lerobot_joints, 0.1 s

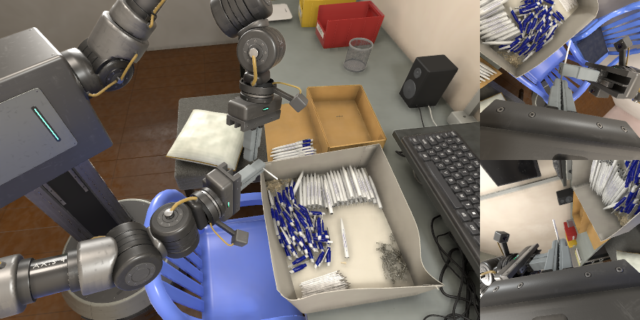R joints 93 -15 -113 67 18 10 -169, 501 357 214, -5 99 -9, 0 -9 -100, 2. L joints -17 134 14 117 -34 34 -22, 470 365 225, 19 -33 -93, 5 -94 34, 2. Torso joints 573. Camera 760 101 687, -49 40 -78, 67 74 -4
{"right_j1.pos": 92.6, "right_j2.pos": -14.7, "right_j3.pos": -112.8, "right_j4.pos": 67.0, "right_j5.pos": 17.6, "right_j6.pos": 10.3, "right_j7.pos": -169.3, "right_grip.pos": 2, "left_j1.pos": -17.3, "left_j2.pos": 134.2, "left_j3.pos": 13.7, "left_j4.pos": 117.0, "left_j5.pos": -33.8, "left_j6.pos": 34.0, "left_j7.pos": -22.3, "left_grip.pos": 1, "t1.pos": 573.1}

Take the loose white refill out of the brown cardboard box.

{"right_j1.pos": 92.7, "right_j2.pos": -14.7, "right_j3.pos": -112.8, "right_j4.pos": 67.1, "right_j5.pos": 17.6, "right_j6.pos": 10.3, "right_j7.pos": -169.3, "right_grip.pos": 0, "left_j1.pos": -17.5, "left_j2.pos": 134.3, "left_j3.pos": 13.8, "left_j4.pos": 117.0, "left_j5.pos": -33.8, "left_j6.pos": 34.0, "left_j7.pos": -22.2, "left_grip.pos": 12, "t1.pos": 573.1}
